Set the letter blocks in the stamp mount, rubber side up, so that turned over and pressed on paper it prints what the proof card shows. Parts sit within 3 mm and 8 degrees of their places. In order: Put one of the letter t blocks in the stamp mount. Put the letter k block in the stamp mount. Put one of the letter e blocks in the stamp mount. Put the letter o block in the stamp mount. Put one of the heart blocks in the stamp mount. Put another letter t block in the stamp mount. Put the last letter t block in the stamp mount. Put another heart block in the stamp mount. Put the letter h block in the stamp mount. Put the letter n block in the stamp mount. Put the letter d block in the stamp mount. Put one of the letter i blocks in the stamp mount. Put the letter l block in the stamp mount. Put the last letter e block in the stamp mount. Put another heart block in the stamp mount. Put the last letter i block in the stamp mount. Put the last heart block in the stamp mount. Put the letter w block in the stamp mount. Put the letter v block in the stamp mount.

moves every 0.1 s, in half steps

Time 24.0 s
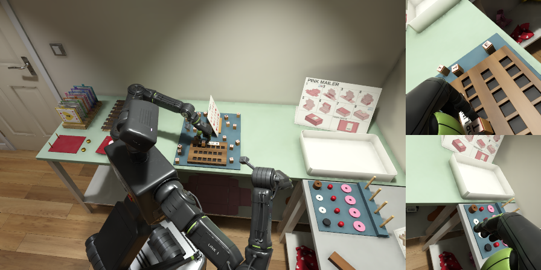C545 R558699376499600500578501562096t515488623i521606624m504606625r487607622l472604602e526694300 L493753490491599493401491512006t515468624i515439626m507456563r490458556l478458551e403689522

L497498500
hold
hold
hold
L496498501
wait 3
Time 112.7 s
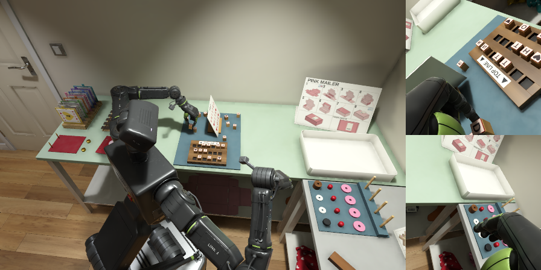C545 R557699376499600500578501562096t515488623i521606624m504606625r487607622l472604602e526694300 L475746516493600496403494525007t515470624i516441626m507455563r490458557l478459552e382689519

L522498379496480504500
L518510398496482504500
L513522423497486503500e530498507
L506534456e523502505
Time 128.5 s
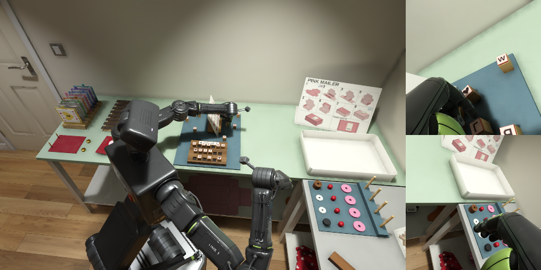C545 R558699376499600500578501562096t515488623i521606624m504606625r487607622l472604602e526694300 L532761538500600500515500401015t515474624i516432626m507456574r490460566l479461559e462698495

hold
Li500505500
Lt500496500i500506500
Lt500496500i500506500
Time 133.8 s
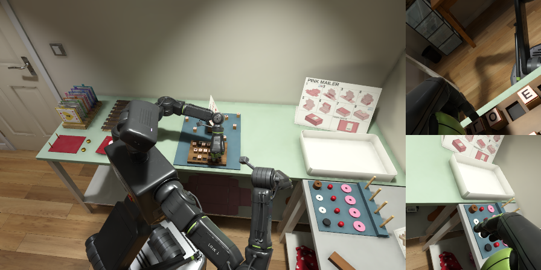C545 R558699376499600500578501562096t515488623i521606624m504606625r487607622l472604602e526694300 L508758464502600498511502599007t516469624i516439625m507455562r490457556l478458551e443702510

hold
hold
hold
Lt501490497i501509497
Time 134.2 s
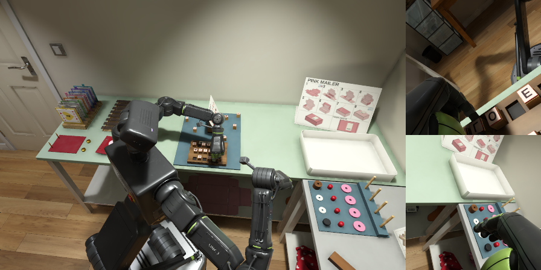C545 R558699376499600500578501562096t515488623i521606624m504606625r487607622l472604602e526694300 L508758464502600498511502599007t516469624i516439625m507455562r490457556l478458551e442702510

Lt500497499i500503499
Lt500501500i500499500
Lt500504500i500497500
Lt500504500i500496500
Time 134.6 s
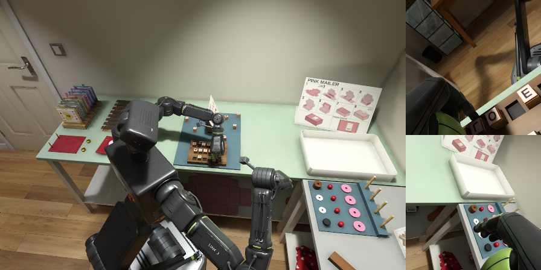C545 R558699376499600500578501562096t515488623i521606624m504606625r487607622l472604602e526694300 L508758464502600498511502599009t515470624i516437625m507455562r490457556l478458551e442702510

hold
Li500497500m500501504r500501502l500501501
Lm500501506r500502506l501502505
L497492500r500501505l500502504
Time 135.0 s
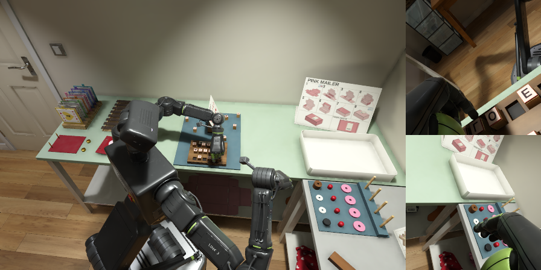C545 R558699376499600500578501562096t515488623i521606624m504606625r487607622l472604602e526694300 L508758464502600498511502599014t515474624i516433625m507456566r490458558l478459552e442702510

L497472500i499499500m499500506r500501503l501501506
L500452506500494500500m499500506r500502504
L507456524500472497500m500500502l501501504e479472516
L512470542500450497500m500500502r500501503l500500502
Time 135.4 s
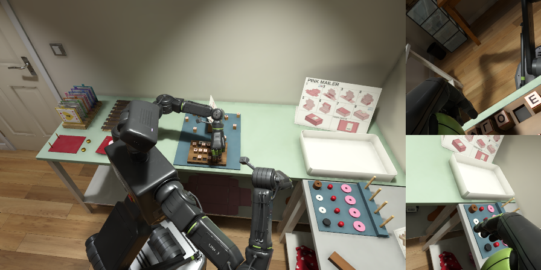C545 R558699376499600500578501562096t515488623i521606624m504606625r487607622l472604602e526694300 L509751466503600498502502600015t515474624i515432625m506456572r490460563l479461558e440698512

L515482554500438497500m500500502r500500502
L516490555501434496500l500500501
L518496556503430497500m500500502r500499501
L519498558503430497500r500499501e456478516
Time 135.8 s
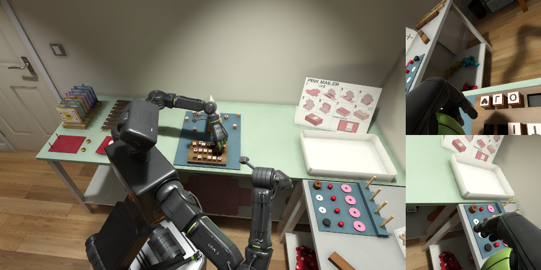C545 R558699376499600500578501562096t515488623i521606624m504606625r487607622l472604602e526694300 L513748479505600501454501589015t515474624i515432625m506457574r490460565l478461560e430696517

L519498555504430496500
L519498555504430496500
L519498555506430497500
L519498558506430497500
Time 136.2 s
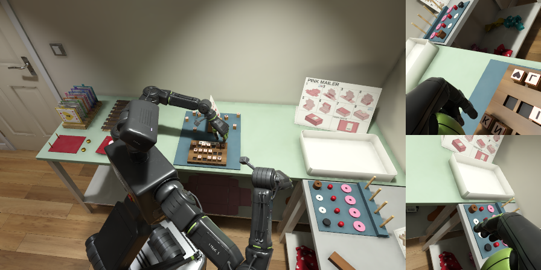C545 R558699376499600500578501562096t515488623i521606624m504606625r487607622l472604602e527695300 L518748491505600508415500553014t515474624i515432625m506457574r490460566l479461560e424690519

L519500555504432499500e504470499
L518502551504436499500
L515508542504446499500
L512514534504456499500
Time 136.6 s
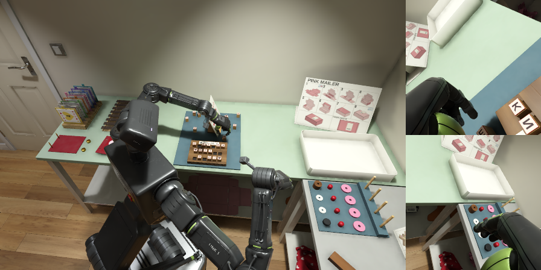C545 R558699376499600500579501562096t515488623i521606624m504606625r487607622l472604602e527695300 L522749502501599512400500509014t515474624i515432625m506457574r490460566l479461560e425686519

L507518527503466500500
L505516518503478500500
L500510508
L499502501
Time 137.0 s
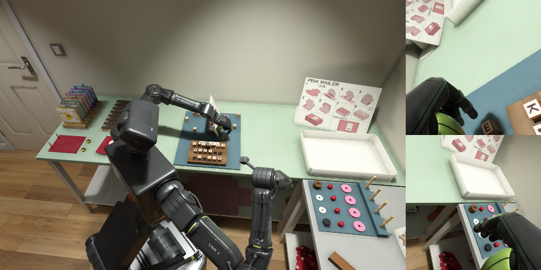C545 R558699376499600500578501562096t515488623i521606624m504606625r487607622l472604602e527695300 L524753506499599514400500492014t515474624i515432625m506457574r490460566l479461560e428688518

L497498500500498500500
L497498500
hold
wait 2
L501504501
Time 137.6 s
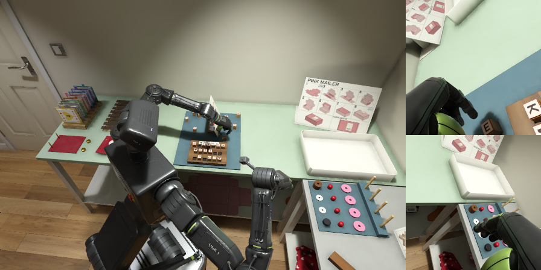C545 R558699376499600500578501562096t515488623i521606624m504606625r487607622l472604602e527695300 L524753506499599514400500491014t515474624i515432625m506457574r490460566l479461560e428688518

L503512503
L503522503
L500528500
L499528499
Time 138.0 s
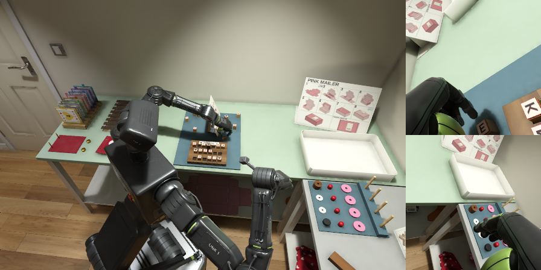C545 R558699376499600500578501562096t515488623i521606624m504606625r487607622l472604602e527695300 L525758507499599514400500491014t515474624i515432625m506457574r490460566l479461560e429691517

L497522500
L499510501
hold
L497498500
hold
Lt500496500i500505500
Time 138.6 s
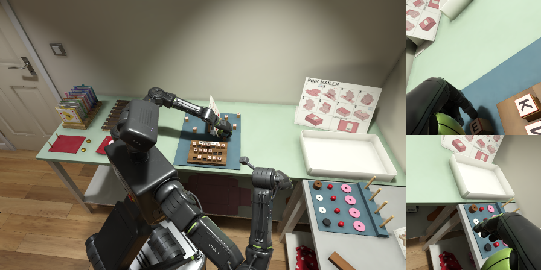C545 R558699376499600500578501562096t515488623i521606624m504606625r487607622l472604602e527695300 L525761507499599514400500491014t515474624i515432625m506457574r490460566l479461560e430692517

hold
Li500505500
Lt499497500i500505500
Li501505500
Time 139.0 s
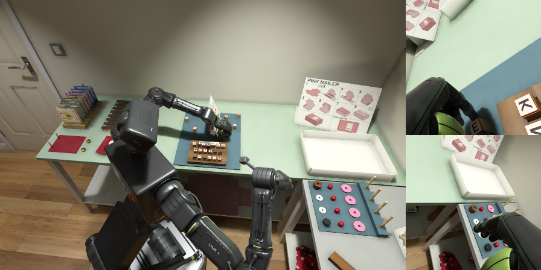C545 R558699376499600500578501562096t515488623i521606624m504606625r487607622l472604602e527695300 L525761507499599514400500491009t515470624i515437626m506457574r490460566l479461560e430692517

Lt500501500i500502499
Lt501495499i501506498m500500499r500500499l500500499
Lt502489497i502510496m500500497r500500497l501500497
L497494500t502485496i502512496
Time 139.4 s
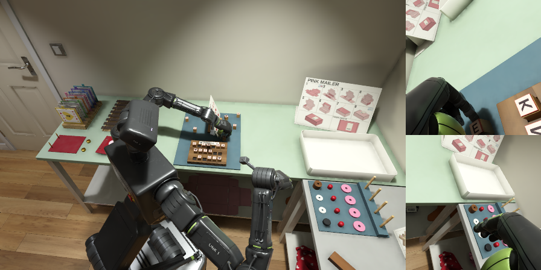C545 R558699376499600500578501562096t515488623i521606624m504606625r487607622l472604602e527695300 L525761507499599514400500491007t515470624i516439625m506456573r490460565l479461559e430692517

L497474500m500500497r500500497e497480503
L496452499500502500500t501486496i501512496m500500497r500500497l501500497
L490436487500514500500m500500497
L481432476500530500500m500500497r500500497
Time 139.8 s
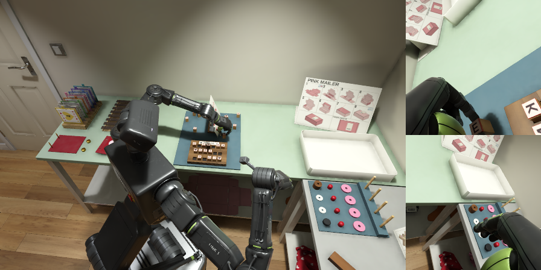C545 R558699376499600500578501562096t515488623i521606624m504606625r487607622l472604602e527695300 L524752506499599514400500495007t515469624i516439625m506456570r490460561l479461555e428687518

L470448465500548500500m500500497r500500497l500500498
L461470457499562501500
L456486460500568503500m500500497r500499497l500499498
L454496464500568503500
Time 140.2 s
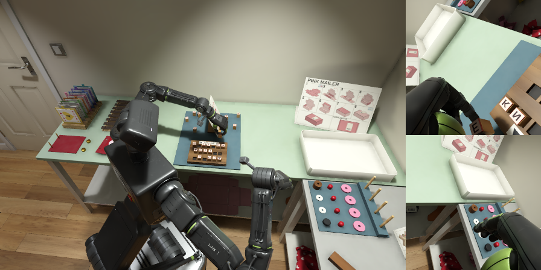C545 R558699376499600500578501562096t515488623i521606624m504606625r487607622l472604602e527695300 L516745497504599514407499537007t515469624i516439625m507456566r491460558l479461553e420685520

L451498467499568504500m500500497l500499499
L449500472499568504500e486516503
L447500480500568506500t502486496m500499498r499499499l500499499e490514502
L443500484499568507500e499516501
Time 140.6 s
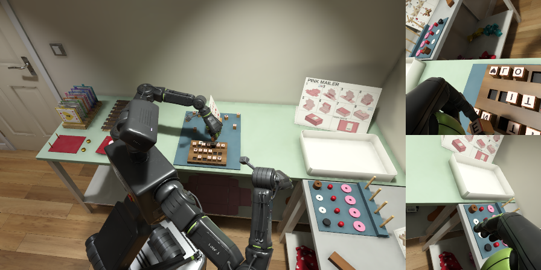C545 R558699376499600500579501562096t515488623i521606624m504606625r487607622l472604602e527695300 L506745491508599511437496578007t515469624i516439625m507456563r490459557l479459552e417689521

L442500488500570508500e500512500
L441500495502568507500r500498499l500499499e503508500
L442504499502564507500e506504500
L443508504503560508500
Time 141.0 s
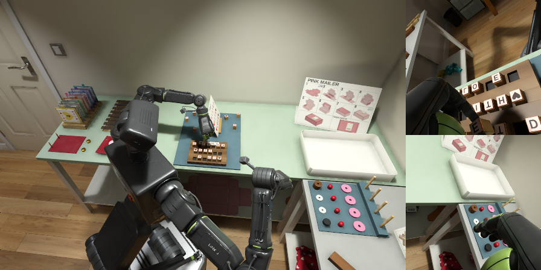C545 R558699376499600500578501562096t515488623i521606624m504606625r487607622l472604602e526694300 L494745489508599507483494598007t516469624i516439625m507455563r490457556l478458551e416691521

L452516506504550507500
L463526506503536506500
L479534505501520504500
L493534502
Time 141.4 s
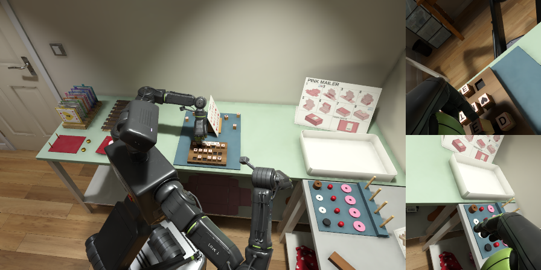C545 R558699376499600500578501562096t515488623i521606624m504606625r487607622l472604602e526694300 L486751490506600507512492599007t516469624i516439625m507455563r490457556l478458551e417693521

L497520500
L497506500
hold
hold
L499500499
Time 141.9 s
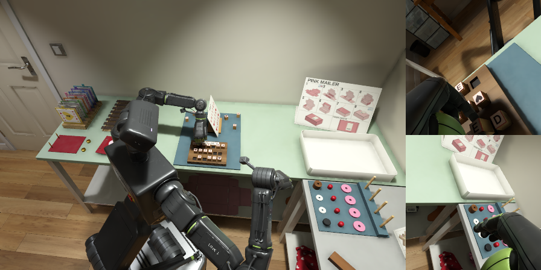C545 R558699376499600500578501562096t515488623i521606624m504606625r487607622l472604602e526694300 L486753490506600508512492599007t516469624i516439625m507455563r490457556l478458551e417694520

L497506500504498499500
L497510500
L497508500503500497500
L500506497
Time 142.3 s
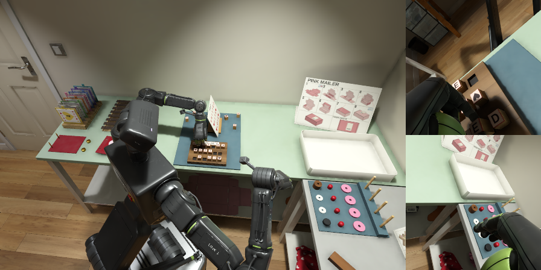C545 R558699376499600500578501562096t515488623i521606624m504606625r487607622l472604602e526694300 L486755490507599510511489599007t516469624i516439625m507455563r490457556l478458551e417695520

L501504496
L497504500493500493500
L493506507486500486500
L492508506486500489500
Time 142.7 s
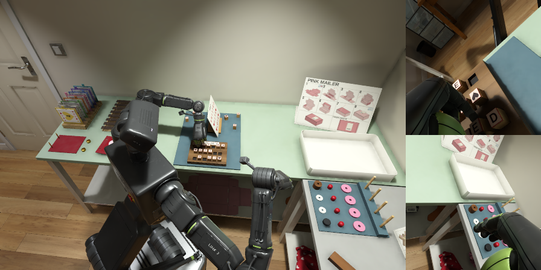C545 R558699376499600500578501562096t515488623i521606624m504606625r487607622l472604602e526694300 L486757491513599504511495599007t516469624i516439625m507455563r490457556l478458551e414697521

L494510503491500494500
L499506501497500497500
hold
L497500500
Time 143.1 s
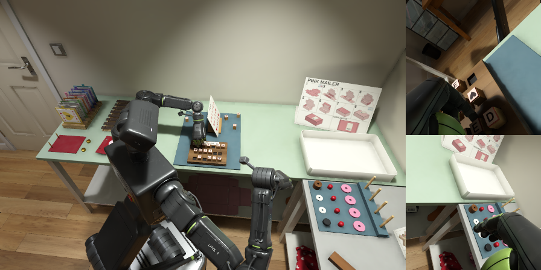C545 R558699376499600500578501562096t515488623i521606624m504606625r487607622l472604602e526694300 L486758491515599501511497599007t516469624i516439625m507455563r490457556l478458551e413699521

hold
Lt501487496i502511497
Lt501494499i501505499
Lt500501500i500499500
Lt500503500i500498500
Lt500504500i500496500
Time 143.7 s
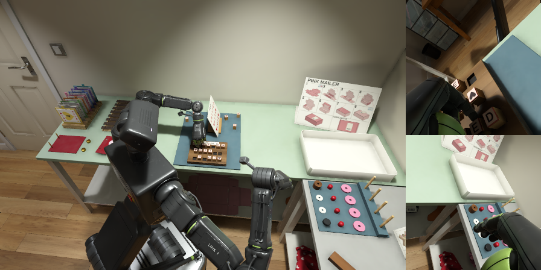C545 R558699376499600500578501562096t515488623i521606624m504606625r487607622l472604602e526694300 L486758491515599501511497599010t516471624i516437625m507455563r490457556l478458551e413699521

hold
Li500497500m500500502r500501501l500501501
Lm500501505r500501502
Lt499501500i499498500m500502507r500502506l500501504
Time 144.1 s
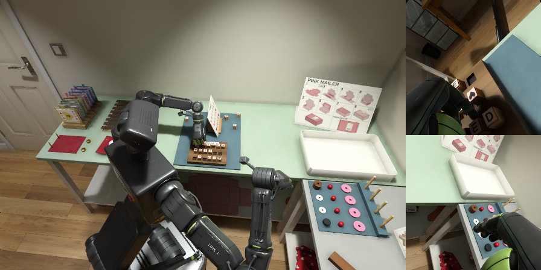C545 R558699376499600500578501562096t515488623i521606624m504606625r487607622l472604602e526694300 L486758491515599501511497599014t516474624i516434625m507456566r490458557l478459551e413699521

L497482500m500502505r500501504l501503505e499486501
L497458500m500502504r500502507l501502506e497474503
L485452516500486500500m500501503r500501505
L467460540499466501500m500500502r500501504l500499503
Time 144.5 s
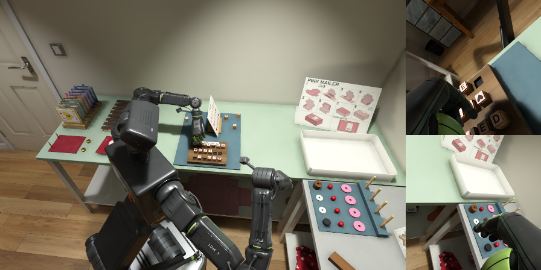C545 R558700376499600500578501562096t515488623i521606624m504606625r487607622l472604602e526694300 L484751493515599503503497600014t515474624i515432625m507458571r490460565l479461558e410695521

L454474559497452503500m500499502l500500502
L452488570497444503500r500500501
L457496573497440503500
L463500575497438503500m499499502
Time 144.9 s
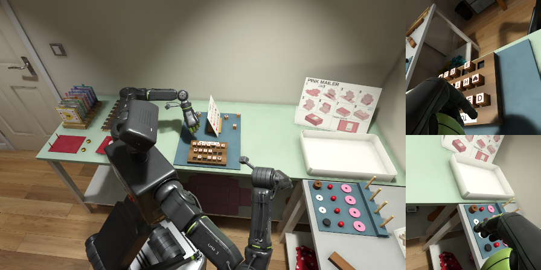C545 R557699376499600500578501562096t515488623i521606624m504606625r487607622l472604602e526694300 L474749509510599506461499592014t515474624i515432625m507457573r490460566l478461559e392693521

L471502575497438503500e440490490
L480500575497438503500
L487498577497438503500
L494500578497436503500
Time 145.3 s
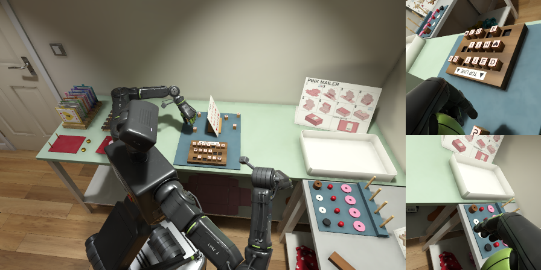C545 R557699376499600500578501562096t515488623i521606624m504606625r487607622l472604602e526694300 L470749526505600507423500563015t515474624i515432625m506457574r490460566l478461559e382692519

L504502579496436501500
L510500579497438500500
L518500576497438500500
L527500576496438501500
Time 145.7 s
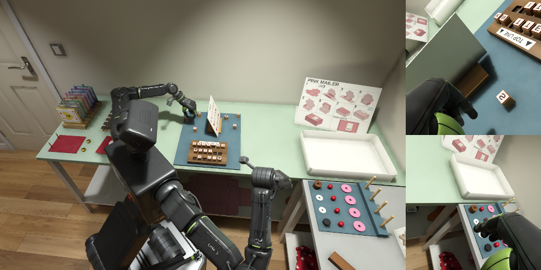C545 R557699376499600500578501562096t515488623i521606624m504606625r487607622l472604602e526694300 L473750543501600504402500520015t515474624i515432625m506457574r490460566l478461559e381692519

L534500574496442501500e531490508
L538502570497444500500
L536504560499450499500
L532508550499460499500
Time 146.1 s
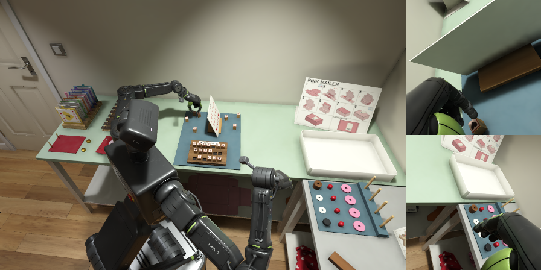C545 R558699376499600500579501562096t515488623i521606624m504606625r487607622l472604602e527695300 L481751558500600501402500481015t515474624i515432625m506457574r490460566l478461559e389691521

L526512536499470499500
L519516524500480500500
L510512513500488500500
L504502504
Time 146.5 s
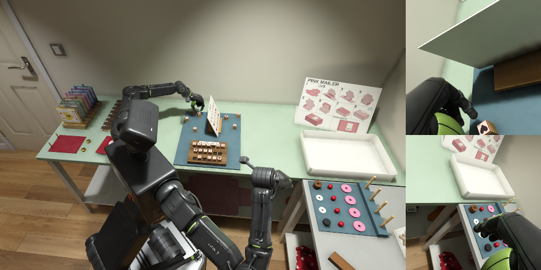C545 R558699376499600500578501562096t515488623i521606624m504606625r487607622l472604602e527695300 L484754563500600500405500467015t515474624i515432625m506457574r490460566l478461559e396692521

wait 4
L499498499
hold
hold
L501504501
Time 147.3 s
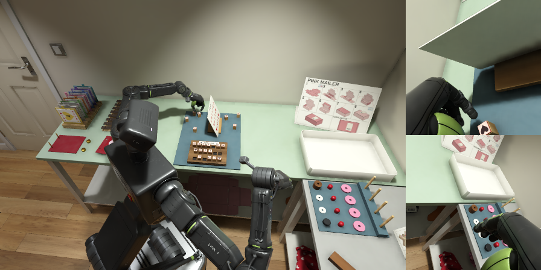C545 R558699376499600500578501562096t515488623i521606624m504606625r487607622l472604602e527695300 L485754563500600500405500468015t515474624i515432625m506457574r490460566l478461559e396692522

L503512503500498500500
L503520503
L500526500
L499524499
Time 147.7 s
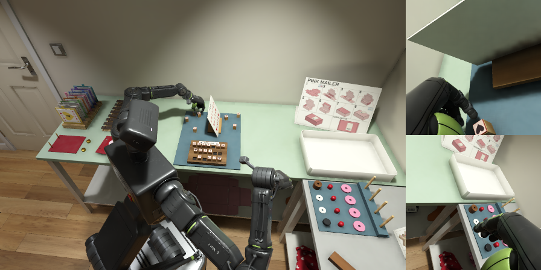C545 R558699376499600500578501562096t515488623i521606624m504606625r487607622l472604602e527695300 L485759563500600500406500467015t515474624i515432625m506457574r490460566l478461559e397694522

L499518499500500500500
L499510499
hold
hold
Lt500496500i500505500
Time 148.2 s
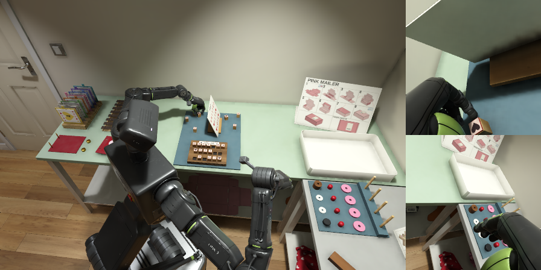C545 R558699376499600500578501562096t515488623i521606624m504606625r487607622l472604602e527695300 L485761563500600500406500467015t515474624i515432625m506457574r490460566l478461559e398695522

hold
Lt500496500i500505500
Lt500496500i501505500
Lt500496500i501505500
Lt500499499i500503499
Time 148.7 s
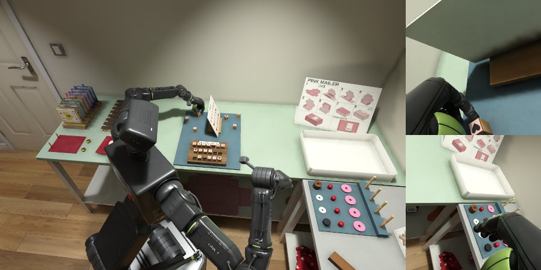C545 R558699376499600500578501562096t515488623i521606624m504606625r487607622l472604602e527695300 L485761563500600500406500467008t515470625i516438626m506457574r490460566l478461559e398695522

Lt501494498i501507497m500500499r500500499l501499499
Lt501488496i502512495m500500497r500500497l501500497
L497494500t501486496i502513496
L497472500t501486496m500500497r500500497l501500497e494484500
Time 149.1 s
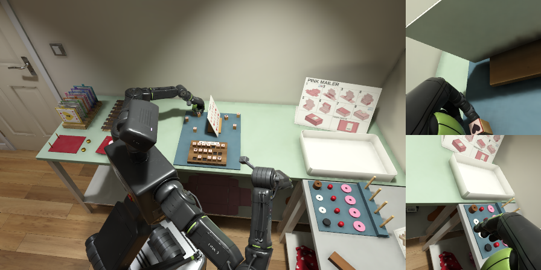C545 R558699376499600500578501562096t515488623i521606624m504606625r487607622l472604602e527695300 L485761563500600500406500467007t515470624i516440625m506456572r490460563l479461557e398695522

L497448494500502500500m500500497r500500497l501500497e493474502
L491438475500514500500m500500497r500500497
L484442451500530500500m500500497r500500497l500500498
L475460428500544500500
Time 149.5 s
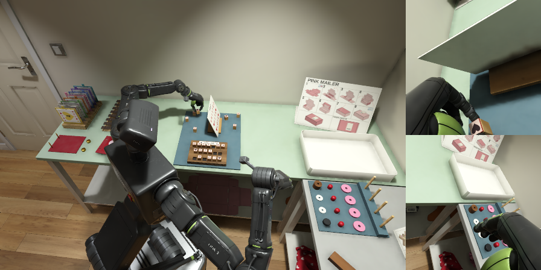C545 R558699376499600500578501562096t515488623i521606624m504606625r487607622l472604602e526695300 L483749558500600500403500477007t515469624i516440625m506456569r491460560l479461554e393690521

L472478411500554500500t502487496m500500497r500499497l500499498
L473490404499558501500
L477494403499560501500m500500497
L482494401499560501500
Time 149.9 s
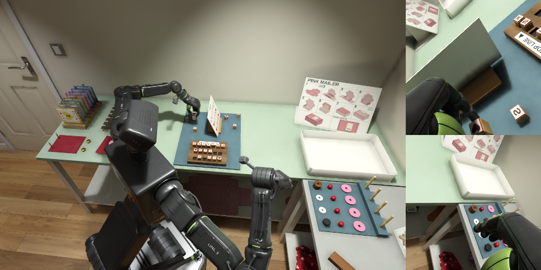C545 R557699376499600500578501562096t515488623i521606624m504606625r487607622l472604602e526695300 L478746538500600501402500520006t515469624i516439625m506456566r491459558l479460552e385691520

L483494400499560501500m500500497r499499499l500499499e494496500
L489494400499560504500
L491494400499560504500
L494496400499560504500
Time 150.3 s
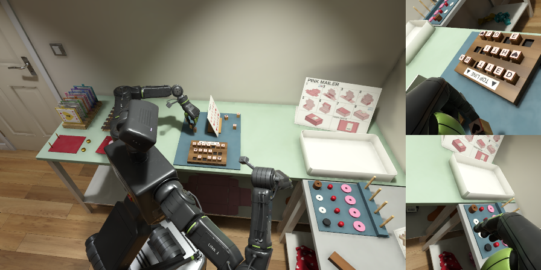C545 R557699376499600500579501562096t515488623i521606624m504606625r487607622l472604602e527695300 L475745519498600501417498556006t515469624i516439625m506456563r490459557l479459551e386691520

L497496402499560504500m500499500r500498499l500499499
L501498401500560506500
L506498399500560506500e564494509
L507498401500558506500
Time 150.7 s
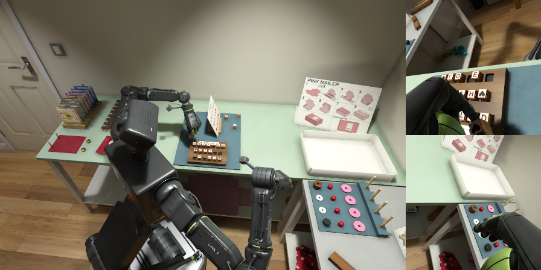C545 R557699376499600500578501562096t515488623i521606624m504606625r487607622l472604602e527695300 L475745495495600504456495589007t515469624i516439625m506455563r490457556l478458551e396691522

L511498402500556506500
L514502405502556507500
L514506414503552506500
L513516429501542504500e578502489
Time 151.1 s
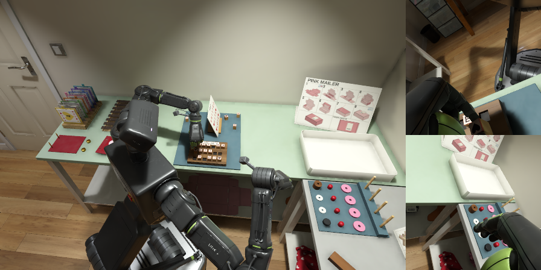C545 R558699376499600500578501562096t515488623i521606624m504606625r487607622l472604602e527695300 L478745474493599508497492600007t515469624i516439625m506455563r490457556l478458550e416691521

L509526445500530503500
L504532470501516501500
L500536492
L499522501
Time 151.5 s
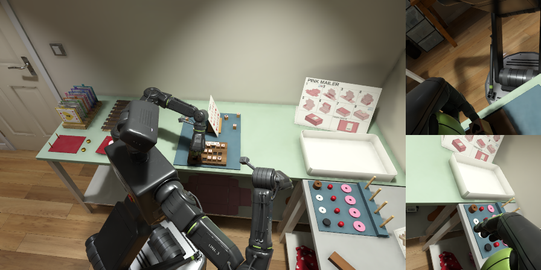C545 R558699376499600500578501562096t515488623i521606624m504606625r487607622l472604602e526694300 L480752467492599510512491599007t515469624i516439625m506455563r490457556l478458550e425694519

hold
L497498500
hold
L497500500
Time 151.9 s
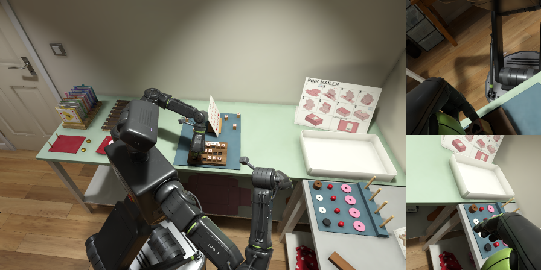C545 R558699376499600500578501562096t515488623i521606624m504606625r487607622l472604602e526695300 L480753467492599510511491599007t515469624i516439625m506455563r490457556l478458550e425694519

L497504503497500500500
L496508504494500500500
L494508503496500499500
L497506500
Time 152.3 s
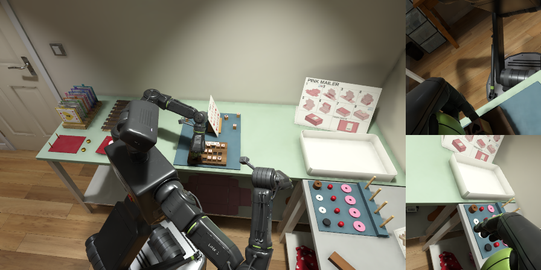C545 R558699376499600500578501562096t515488623i521606624m504606625r487607622l472604602e526695300 L480755467493599507511494599007t515469624i516439625m506455563r490457556l478458550e424696519

L499504499
L501502496
L500502497494500497500
L496504504486500489500
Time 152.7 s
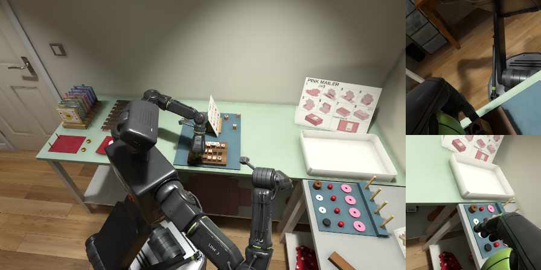C545 R558699376499600500578501562096t515488623i521606624m504606625r487607622l472604602e526695300 L480756466493600506511495599007t516469624i516439625m506455563r490457556l478458550e424697519

L493508507484498487500
L492510506489500492500
L494508503494500494500
hold
